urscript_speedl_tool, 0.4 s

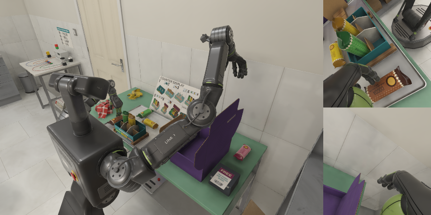R 288 351 784, 0 100 0, 82 0 57, 96, tips 15 -12 123, 21 106 124, 4 106 125, -13 107 122, -28 104 102. L -386 814 1233, -28 94 21, -71 -35 61, 66, tips 15 -6 125, 23 -87 125, 7 -88 125, -10 -40 66, -21 -40 59. Base. Camera 1732, -1 54 84, 100 2 0

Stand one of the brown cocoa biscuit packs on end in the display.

speedl(in_tool([-0.002, 0.001, 0.000, 0.00, 0.00, 0.00]), a=5) # right
rq_move(0) # right
set_thumb([0.000, 0.000, 0.000]) # right
set_index([0.000, 0.000, 0.000]) # right
set_middle([0.000, 0.000, 0.000]) # right
set_ring([0.000, 0.000, 0.000]) # right
set_little([0.000, 0.000, 0.000]) # right
speedl(in_tool([-0.097, -0.084, -0.025, 0.04, -0.08, 0.12]), a=5) # left
rq_move(80) # left
set_thumb([0.000, 0.000, 0.000]) # left
set_index([0.000, 0.000, 0.000]) # left
set_middle([0.000, 0.000, 0.000]) # left
set_ring([0.000, 0.000, 0.000]) # left
set_little([0.000, 0.000, 0.000]) # left
set_base([0.000, 0.000, 0.000])
